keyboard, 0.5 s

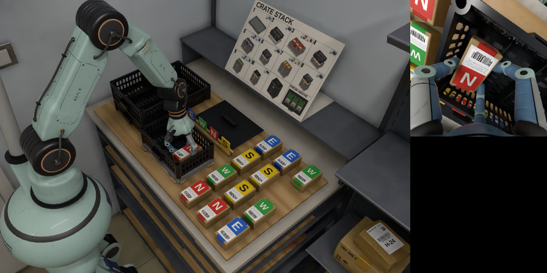R -75 1012 925, 14 97 -18, -61 22 76, 60, tips 0 -46 147, 27 21 145, -27 21 145. Base. Camera 1091, 0 71 70, 100 0 0

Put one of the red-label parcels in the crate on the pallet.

> z11 thumb 0 -18 2 index 9 8 2 middle -10 9 2
